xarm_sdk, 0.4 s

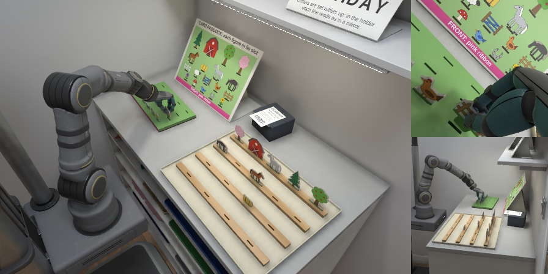R 457 221 58, 9 0 -100, 99 -7 9, 0, tips 13 34 104, 17 44 105, 3 44 106. Base. Camera 37 -617 769, 43 59 -68, 80 -59 -1
arm.set_servo_cartesian([456.5, 220.9, 58.0, 174.8, -0.3, 85.7])
arm.set_gripper_position(0)
arm.move_thumb(13.0, 33.6, 104.1)
arm.move_index(16.7, 44.4, 105.4)
arm.move_middle(3.5, 43.9, 105.7)
base.move(0.0, 0.0, 0.0)

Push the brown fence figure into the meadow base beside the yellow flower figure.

arm.set_servo_cartesian([456.5, 221.1, 48.7, 173.7, 2.3, 89.5])
arm.move_thumb(13.4, 46.6, 99.2)
arm.move_index(17.2, 35.5, 102.2)
arm.move_middle(3.2, 39.8, 103.9)
base.move(0.3, -0.1, 0.0)
